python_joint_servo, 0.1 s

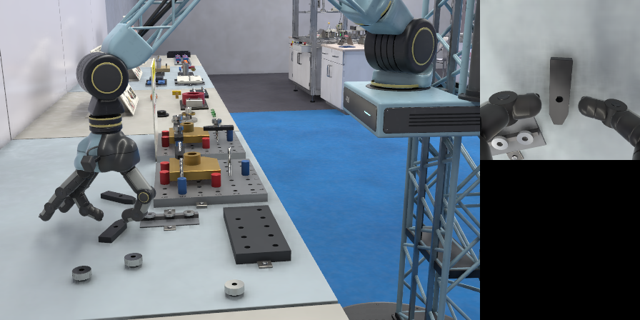R joints -36 52 -9 83 11 46 37, 732 395 32, 0 0 -100, 97 -24 0, 38, tips 0 -32 157, 30 124 157, 0 30 160, -30 119 162. Torso joints 537. Base. Camera 522 1415 427, -4 -96 -27, -100 4 -1
arm.servo_j([-0.634, 0.912, -0.163, 1.442, 0.184, 0.798, 0.643])
arm.gripper.move(0.038)
arm.move_thumb(0.000, -0.032, 0.157)
arm.move_index(0.030, 0.124, 0.157)
arm.move_middle(0.000, 0.030, 0.160)
arm.move_ring(-0.030, 0.119, 0.162)
torso.move(0.537)
base.move(0.000, 0.000, 0.000)

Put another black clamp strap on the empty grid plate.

arm.servo_j([-0.632, 0.917, -0.162, 1.438, 0.184, 0.797, 0.641])
arm.gripper.move(0.039)
arm.move_index(0.030, 0.124, 0.158)
arm.move_ring(-0.030, 0.124, 0.156)
base.move(0.000, 0.000, -0.001)
